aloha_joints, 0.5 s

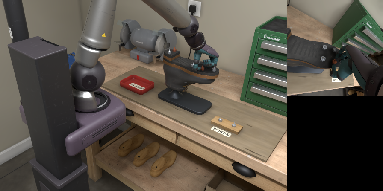R joints 33 18 11 111 -5 14 1, 519 -174 214, -1 0 -100, 94 -34 -1, 14, tips 17 27 106, 18 68 108, 6 43 74, -10 41 66, -21 39 60. Torso joints 774. Base. Camera -453 -669 727, 66 55 -51, 65 -76 1
[0.579, 0.314, 0.197, 1.946, -0.084, 0.249, 0.009, 0.15, 0.017, 0.027, 0.106, 0.018, 0.068, 0.108, 0.006, 0.043, 0.074, -0.010, 0.041, 0.066, -0.021, 0.039, 0.060, 0.774, 0.000, 0.000, 0.000]

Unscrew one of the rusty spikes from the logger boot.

[0.574, 0.320, 0.194, 1.943, -0.087, 0.245, 0.012, 0.05, 0.017, 0.032, 0.107, 0.019, 0.059, 0.108, 0.006, 0.044, 0.073, -0.010, 0.041, 0.065, -0.021, 0.039, 0.059, 0.774, 0.000, 0.000, 0.000]
